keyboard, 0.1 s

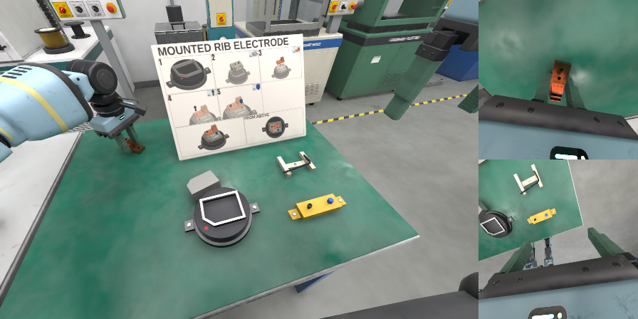R 268 127 224, 0 100 0, 99 0 15, 110. L -336 377 423, -1 100 0, -31 0 -95, 28. Base. Head -8 46. Camera 393, 0 72 69, 100 0 0

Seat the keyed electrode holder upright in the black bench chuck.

L> r11 x28
